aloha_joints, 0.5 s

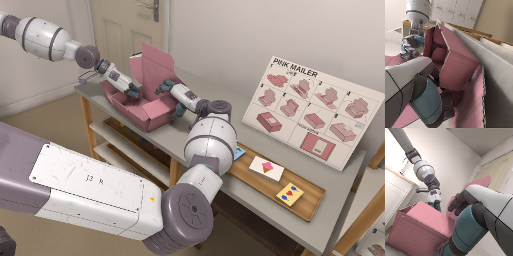R joints 73 37 -50 77 138 -59 -87, 767 -60 91, 4 74 -68, 5 68 74, 91, tips 21 2 154, 30 113 154, 5 113 154. L joints 100 54 -97 101 84 -13 -66, 790 146 35, 69 -9 -72, 6 100 -7, 0, tips 24 -46 133, 28 -64 135, 8 -56 79. Torso joints 417. Base. Camera 135 -665 641, 64 47 -60, 64 -76 9
[1.753, 0.941, -1.694, 1.759, 1.470, -0.233, -1.144, 0.00, 0.024, -0.046, 0.133, 0.028, -0.064, 0.135, 0.008, -0.056, 0.079, 1.266, 0.643, -0.865, 1.339, 2.407, -1.038, -1.523, 0.76, 0.021, 0.002, 0.154, 0.030, 0.113, 0.154, 0.005, 0.113, 0.154, 0.417, 0.000, 0.000, 0.000]

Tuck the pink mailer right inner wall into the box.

[1.752, 0.937, -1.696, 1.752, 1.478, -0.236, -1.152, 0.00, 0.028, -0.063, 0.124, 0.032, -0.048, 0.123, 0.008, -0.056, 0.079, 1.255, 0.639, -0.860, 1.343, 2.402, -1.028, -1.529, 0.72, 0.022, 0.002, 0.153, 0.030, 0.106, 0.154, 0.005, 0.107, 0.154, 0.417, 0.000, 0.000, 0.000]
